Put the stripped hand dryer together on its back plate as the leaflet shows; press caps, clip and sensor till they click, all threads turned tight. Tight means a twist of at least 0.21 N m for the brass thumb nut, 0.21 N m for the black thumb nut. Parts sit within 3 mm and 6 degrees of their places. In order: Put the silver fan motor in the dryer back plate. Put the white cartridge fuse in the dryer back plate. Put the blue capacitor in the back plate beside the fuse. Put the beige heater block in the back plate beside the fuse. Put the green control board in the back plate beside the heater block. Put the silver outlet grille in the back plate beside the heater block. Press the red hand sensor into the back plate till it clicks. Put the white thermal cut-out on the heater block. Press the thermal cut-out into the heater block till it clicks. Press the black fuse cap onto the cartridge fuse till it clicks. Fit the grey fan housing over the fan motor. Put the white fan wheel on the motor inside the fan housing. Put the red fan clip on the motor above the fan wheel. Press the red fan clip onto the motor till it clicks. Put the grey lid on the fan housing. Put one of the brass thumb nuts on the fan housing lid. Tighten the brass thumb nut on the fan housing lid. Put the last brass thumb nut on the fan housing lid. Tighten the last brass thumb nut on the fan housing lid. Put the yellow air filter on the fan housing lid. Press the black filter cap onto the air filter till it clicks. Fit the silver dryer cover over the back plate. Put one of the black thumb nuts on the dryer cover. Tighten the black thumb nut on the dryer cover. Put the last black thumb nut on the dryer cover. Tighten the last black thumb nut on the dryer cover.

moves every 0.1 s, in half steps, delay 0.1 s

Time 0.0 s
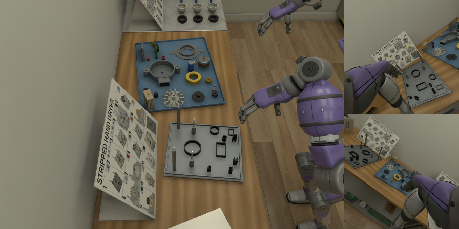C551 R608695520500600500400500496096t515488623i521606624m504606625r487607622e706642530 L570688403500600500600500504096t515512623i521394624m504394625r487393622e609682343

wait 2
Li501500500r500511501
Li502500500m501500500r500542494
Li502500500m502500500r502563467
Lr503550448
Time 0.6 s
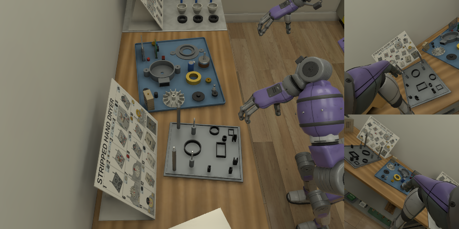C551 R608695520500600500400500496096t515488623i521606624m504606625r487607622e706642530 L570688403500600500600500504096t515512623i523395624m505394625r487424620e609682343

Lr502522457
Lr501502478
Lr500500492
Lr500500496
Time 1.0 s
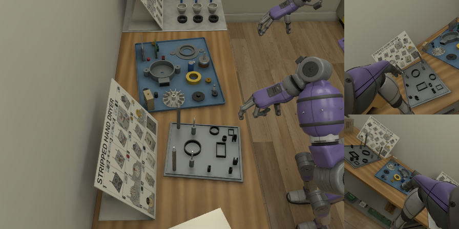C551 R608695520500600500400500496096t515488623i521606624m504606625r487607622e706642530 L570688403500600500600500504096t515512623i523394624m506394625r490460569e609682343

hold
Ri501500500r500489501
Ri502500500m501500500r500458494
Ri502500500m502500500r502437467
Rm502500500r503450448
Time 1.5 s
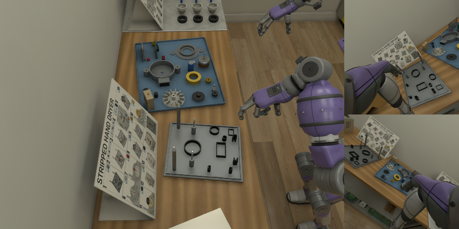C551 R608695520500600500400500496096t515488623i522605624m504606625r487599622e706642530 L570688403500600500600500504096t515512623i523394624m506394625r490460566e609682343

Rr502479458
Rr501497480
Rr500499493
Rr500500495
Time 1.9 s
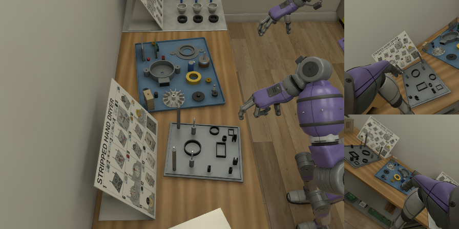C551 R608695520500600500400500496096t515488623i523606624m506606625r490540571e706642530 L570688403500600500600500504096t515512623i523394624m506394625r490460566e609682343

R500494500e500506507 L500494500
R500480500e502510518 L500480500e503482501
R500462500e502504525 L503460501e504466502
R501448502e501494523 L503446501e504454507
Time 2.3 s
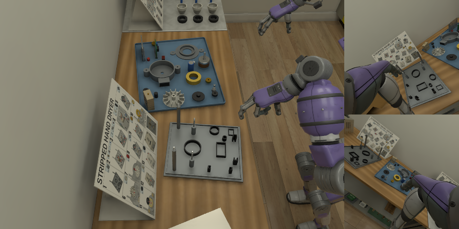C551 R608693520500600500400500496096t515488623i523606624m506606625r490540566e706643531 L570687403500600500600500504096t515512623i523394624m506394625r490460566e609680343

R500448500501500502500e499486517 L500448500e504456507
R500456500e500480514 L499456498e505462504
R500460500500500500500e497476514 L500460500e505464504
R500460500e494472513 L500462500e507464503
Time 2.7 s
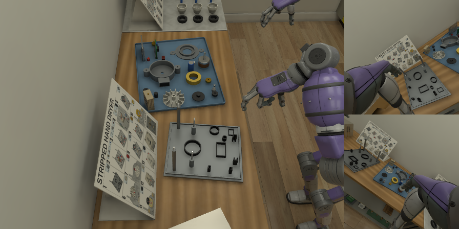C551 R608683520499600500400499496096t515488623i523606624m506606625r490540566e706641535 L570676403500600500600500504096t515512623i523394624m506394625r490460566e610671344

R498472501e494474513 L498474501e507470500
Re494488509 L497492499
R499502498
R499502498499500498500
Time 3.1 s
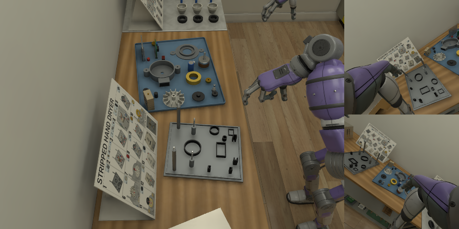C551 R608678520499600500400499496096t515488623i523606624m506606625r490540566e705636538 L570670403500600500600500504096t515512623i523394624m506394625r490460566e611665345

hold
hold
R487516491500486500500t500501500i500498501 L500504488501502502500i500502501e509496480
R473536484501470502500t500507502i500494502m500496501r500500499 L498510475500504504500t500494502i500506502m500503501r500500499e517492463
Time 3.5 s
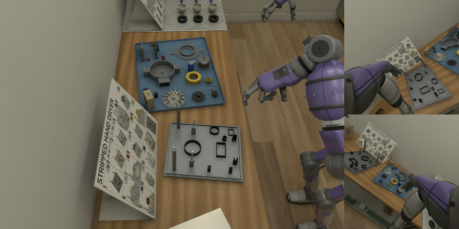C551 R608678520500600499400500496096t515488623i523606624m506606625r490540566e705637538 L570671403500600500600500504096t515512623i523394624m506394625r490460566e611666344

R462552477500460500500t500502501i500496501m500498500 L497512466500506504500t500498501i500504501m500502500r500499500e524492449
R459560476500456500500t500505501i500496500m500496500 L499512468500506504500t500495501i500504500m500504500r501500500e527488450
R455568474500454500500m500496499 L499512468500506504500t500496500i501503499m500504499r500500501e531486447
R455574474500452500500t500505501i501496500m500496500r500500501 L499514468500506504500t500495501i501504500m500504500e529492453
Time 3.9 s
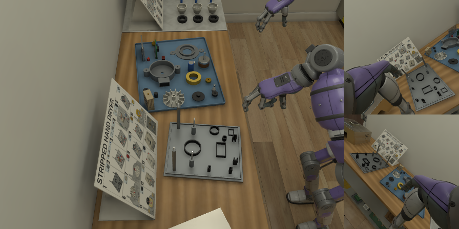C551 R602687516500600500404500471095t515491624i523600626m506603626r490540566e696644543 L569673397497600500600503501096t515509624i523400626m506397626r490459566e615664336

R455578474500452500500t500503500m500495500 L497516466500506504500t500496500m500505500e528500458
R455582474501452502500t500502500i500495500m500495500 L497514466500506504500i500505500m500505500
R457594473501452502500m500495500 L500516467499506503500m500505500
R457602473501454502500t500502499i500496500m500495500 L499518468499506503500t500498499i500504500m500505500
